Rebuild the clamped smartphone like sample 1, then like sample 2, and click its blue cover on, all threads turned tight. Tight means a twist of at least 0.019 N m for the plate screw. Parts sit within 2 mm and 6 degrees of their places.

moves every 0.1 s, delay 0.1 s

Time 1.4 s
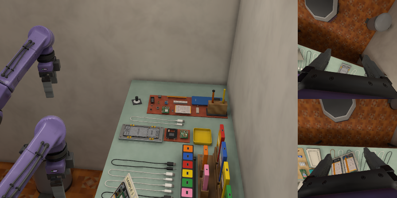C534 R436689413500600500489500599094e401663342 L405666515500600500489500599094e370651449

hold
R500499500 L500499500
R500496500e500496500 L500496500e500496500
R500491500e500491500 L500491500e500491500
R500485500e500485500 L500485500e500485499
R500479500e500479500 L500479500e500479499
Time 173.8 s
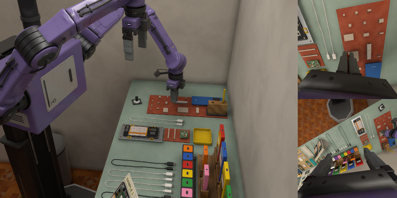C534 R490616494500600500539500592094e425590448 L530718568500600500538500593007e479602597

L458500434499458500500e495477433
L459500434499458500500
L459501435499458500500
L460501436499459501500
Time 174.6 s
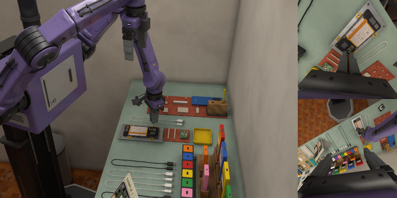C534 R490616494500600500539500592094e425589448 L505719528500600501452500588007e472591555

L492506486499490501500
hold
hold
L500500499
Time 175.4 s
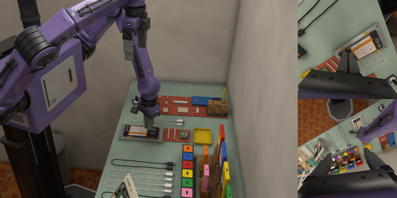C534 R490616494500600500539500592094e425589448 L500720521500600500438500579007e470592548

L500501501
L499501501
L498501501
L497500501
L496500501
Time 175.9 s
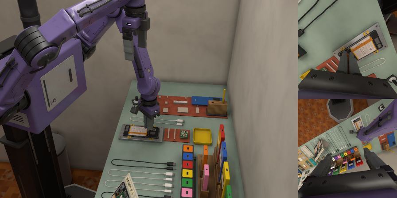C534 R490616494500600500539500592094e425589448 L500721521500600500438500579007e470592548

hold
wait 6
L500500499
hold
hold
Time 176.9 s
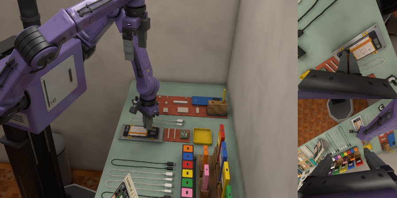C534 R490616494500600500539500592094e425589448 L499721522500600500438500579007e470591548

L499499500
hold
hold
L499500500
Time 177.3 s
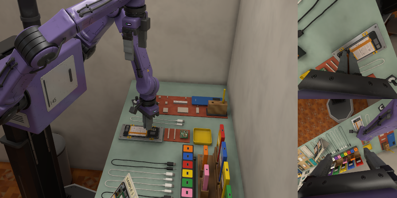C534 R490616494500600500539500592094e425589448 L499720521500600500438500579007e470591547

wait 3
L501500500
L502500500
hold
L500500500
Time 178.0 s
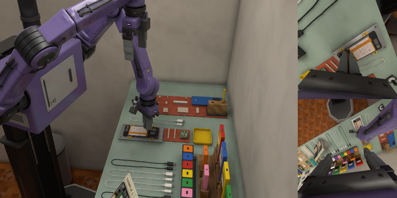C534 R490616494500600500539500592094e425589448 L499721521500600500438500579007e470591547

hold
L498500500
hold
hold
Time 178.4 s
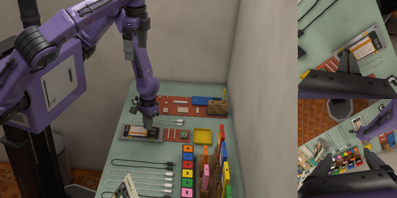C534 R490616494500600500539500592094e425589448 L499721521500600500438500579007e470591547

hold
hold
hold
L501499500
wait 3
L499500500
hold
hold
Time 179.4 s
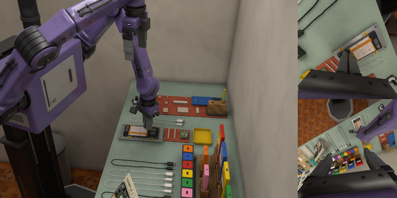C534 R490616494500600500539500592094e425589448 L499721521500600500438500579007e470591547

hold
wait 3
L502500500
L503500500
hold
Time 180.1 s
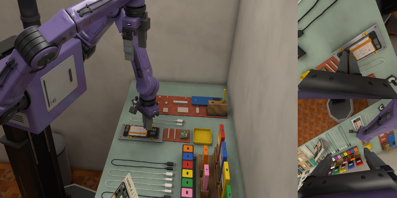C534 R490616494500600500539500592094e425589448 L499721521500600500438500579007e470591547

L500500500
L498500500
L497500500
hold
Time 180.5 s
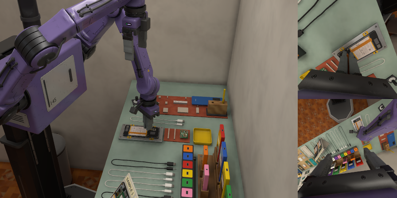C534 R490616494500600500539500592094e425589448 L500721521500600500438500579007e470591547

hold
L499499500
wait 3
L501500500
L502500500
hold
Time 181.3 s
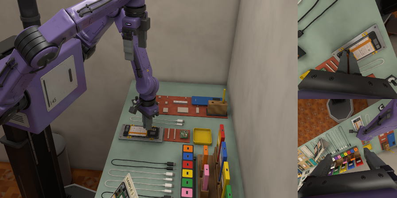C534 R490616494500600500539500592094e425589448 L499720521500600500438500579007e470591547

L500500500
hold
L498500500
hold
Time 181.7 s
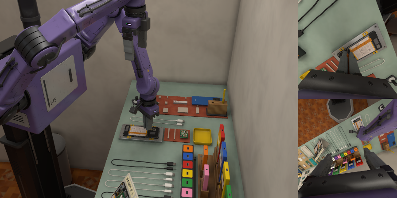C534 R490616494500600500539500592094e425589448 L499721521500600500438500579007e470591547

hold
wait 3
L501500500
L502500500
hold
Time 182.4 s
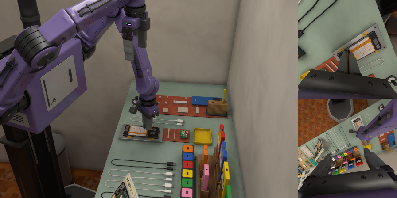C534 R490616494500600500539500592094e425589448 L499721521500600500438500579007e470591547

hold
L499500500
L498500500
hold
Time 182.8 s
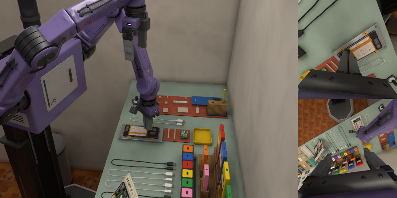C534 R490616494500600500539500592094e425589448 L499721521500600500438500579007e470591547

hold
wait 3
L501499500
hold
hold
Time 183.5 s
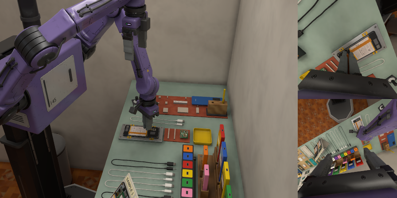C534 R490616494500600500539500592094e425589448 L499721521500600500438500579007e470591547

L500500500
hold
L499500500
hold
hold
L499500500
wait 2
L502500500
L504500500
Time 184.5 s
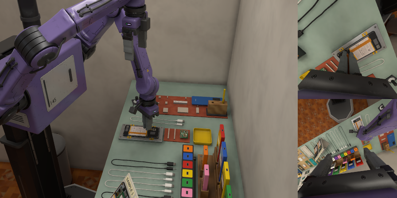C534 R490616494500600500539500592094e425589448 L499721521500600500438500579007e470591547

L503500500
L500500500
hold
L497499500
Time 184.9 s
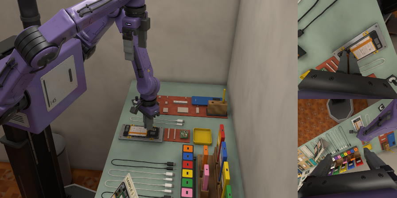C534 R490616494500600500539500592094e425589448 L500721521500600500438500579007e470592547

hold
hold
L499500500
hold
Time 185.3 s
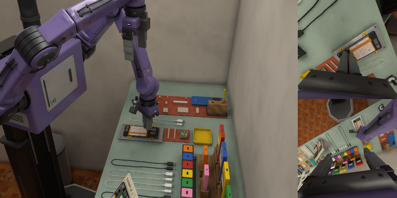C534 R490616494500600500539500592094e425589448 L499721521500600500438500579007e470591547

hold
L501500500
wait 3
L499500500
hold
hold
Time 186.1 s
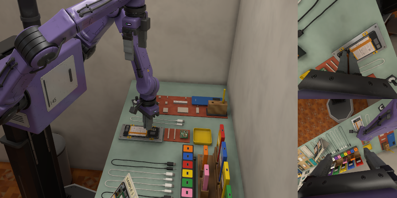C534 R490616494500600500539500592094e425589448 L499721521500600500438500579007e470591547

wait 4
L501500500
L502500500
hold
L500500500
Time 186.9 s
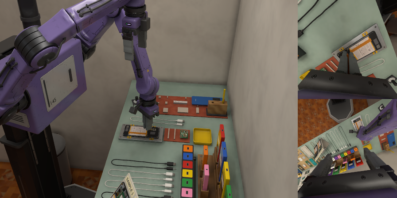C534 R490616494500600500539500592094e425589448 L499721521500600500438500579007e470591547

hold
L498499500
L498499500
hold
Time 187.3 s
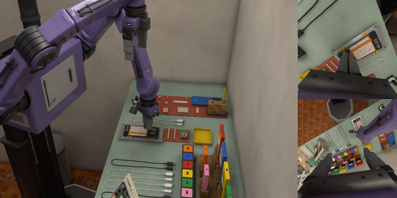C534 R490616494500600500539500592094e425589448 L499721521500600500438500579007e470591547

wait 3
L501500500
L502500500
hold
L500500500
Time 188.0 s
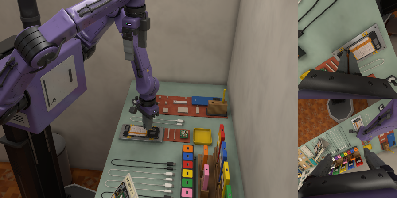C534 R490616494500600500539500592094e425589448 L499721521500600500438500579007e470591547

hold
L498500500
hold
hold
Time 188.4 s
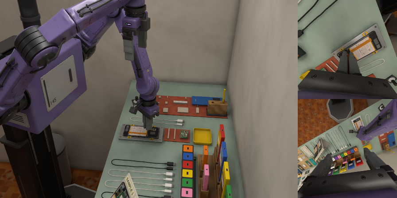C534 R490616494500600500539500592094e425589448 L499721521500600500438500579007e470591547

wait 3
L502500500
L504500500
L503500500
L501500500
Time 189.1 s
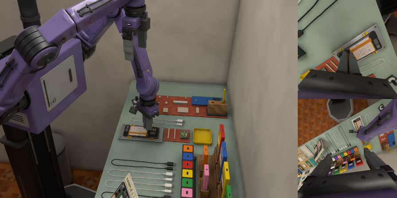C534 R490616494500600500539500592094e425589448 L499721521500600500438500579007e470591547

L498500500
L497499500
L497499500
hold
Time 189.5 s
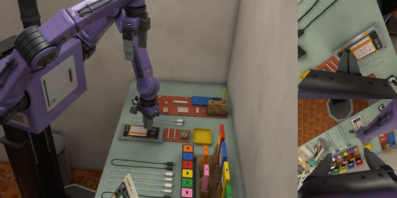C534 R490616494500600500539500592094e425589448 L500721521500600500438500579007e470591547

hold
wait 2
L501500500
hold
hold
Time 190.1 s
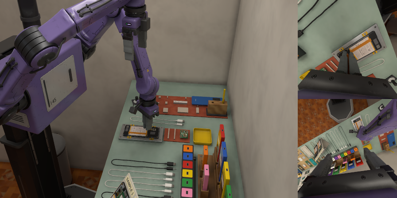C534 R490616494500600500539500592094e425589448 L499721521500600500438500579007e470591547

hold
hold
L499500500
hold
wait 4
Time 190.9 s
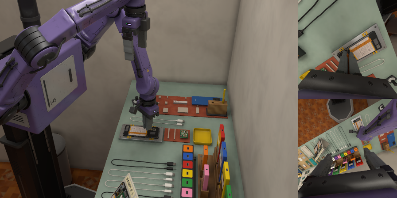C534 R490616494500600500539500592094e425589448 L499721521500600500438500579007e470591547

L501500500
L502500500
hold
L500500500
hold
L498499500
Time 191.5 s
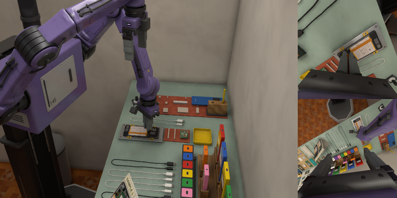C534 R490616494500600500539500592094e425589448 L500721521500600500438500579007e470591547

L498499500
hold
hold
hold
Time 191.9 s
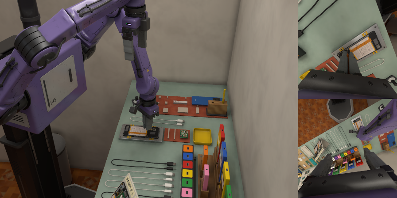C534 R490616494500600500539500592094e425589448 L499721521500600500438500579007e470591547

hold
L501500500
L502500500
L501500500
hold
L499500500
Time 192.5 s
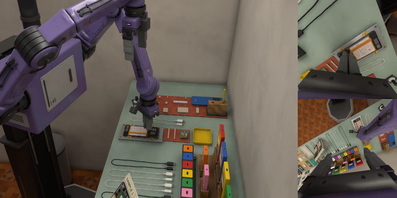C534 R490616494500600500539500592094e425589448 L499721521500600500438500579007e470591547

hold
hold
L499500500
Le500500502
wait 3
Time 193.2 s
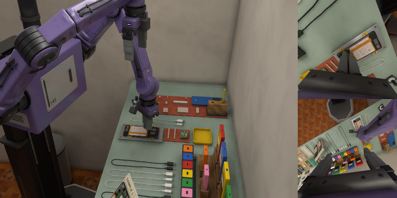C534 R490616494500600500539500592094e425590448 L499721521500600500438500579007e470591547

hold
hold
L500501500
hold
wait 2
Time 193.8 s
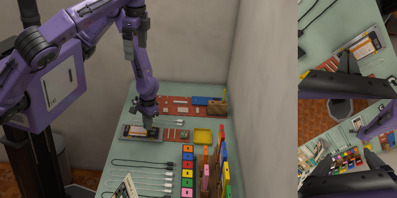C534 R490616494500600500539500592094e425590448 L499721522500600500438500579007e470592548

hold
L500499500
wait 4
L500499500
hold
hold
L500499500
hold
L499499500
hold
L499500500
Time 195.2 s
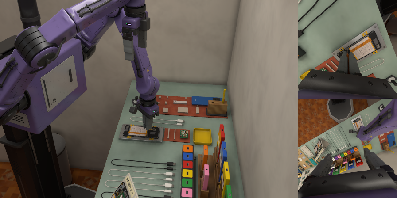C534 R490616494500600500539500592094e425590448 L499720522500600500438500579007e470591548

hold
hold
L500500499
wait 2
L500501500
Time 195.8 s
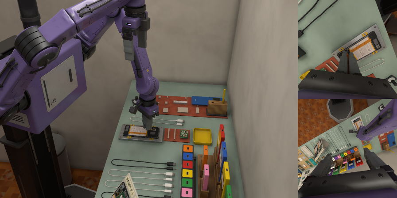C534 R490616494500600500539500592094e425590448 L499720521500600500438500579007e470591548

hold
hold
hold
hold
L500499500
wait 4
L500500500
L500501500
hold
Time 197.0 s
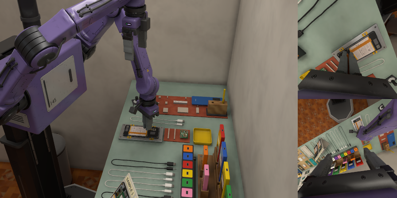C534 R490616494500600500539500592094e425590448 L499721521500600500438500579007e470591548

hold
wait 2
L500502500
L500503500
L500503500
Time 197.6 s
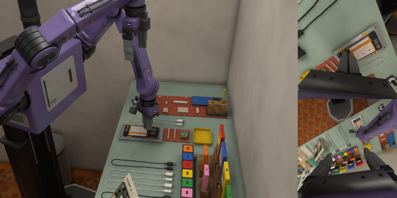C534 R490616494500600500539500592094e425590448 L499721521500600500438500579007e470592547

L500502500
hold
hold
hold
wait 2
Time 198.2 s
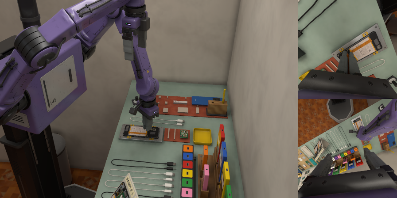C534 R490616494500600500539500592094e425590448 L499722521500600500438500579007e470592547

hold
hold
L500501500
L499502500500503499500
L499502500500521499500
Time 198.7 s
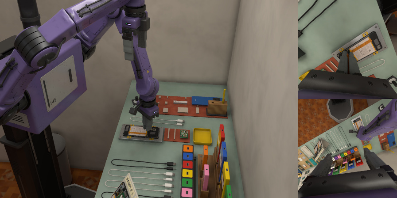C534 R490616494500600500539500592094e425590448 L499722521500600500438500579007e470592547

L500502500500542500500
L500502499501560500500e516505522
L500502499501568501500
L500502500500571500500
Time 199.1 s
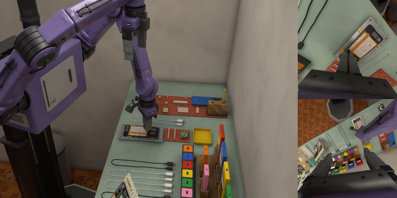C534 R490616493500600500539500592094e425590448 L499722521501600500467500595007e472592550

L500502500500571501500
L500502500499571500500
L500502500500571500500
L500502500500572500500e520516533
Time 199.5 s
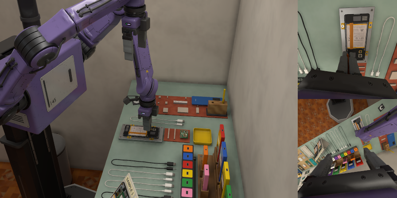C534 R490616494500600500539500592094e425590448 L499722521500600500542500591007e477595559

L500502500500572500500
L500502499500572501500
L500502499500571501500
L500502500500571500500e516524532
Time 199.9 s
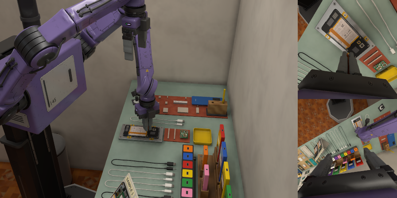C534 R490616494500600500539500592094e425590448 L499722521501600500593499536007e483599569

L500502499500571500500
L500502500500572500500
L500502500500572500500
L500502501499572500500e510524526
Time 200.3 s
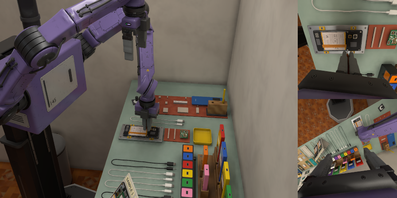C534 R490616494500600500539500592094e425590448 L499722521500600501592500461007e488606578

L500502500499572500500
L500502500500571500500e509525522
L500502500500571500500
L500502500500571500500
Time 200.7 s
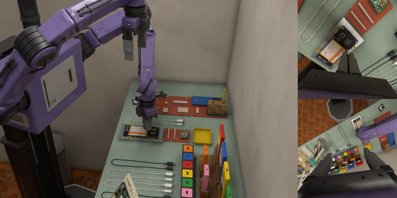C534 R490616494500600500539500592094e425590448 L499722521501600500538500408007e490613585

L500502500500572500500e505522516
L500502500500572500500
L500502500500568500500
L500502500500550501500
